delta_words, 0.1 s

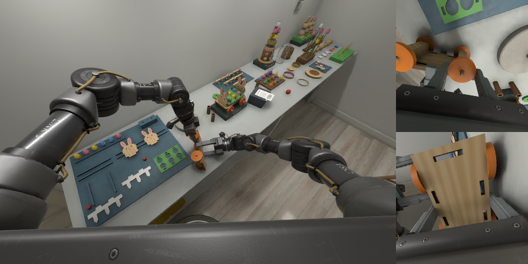R 12 680 380, -98 17 -11, 17 98 2, 99. L -21 620 437, 21 98 2, -12 0 99, 55. Base. Camera 751, 0 81 59, 100 0 0

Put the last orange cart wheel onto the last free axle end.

R right 0 tipaway 0 close 10 L right 0 open 10 B500500500
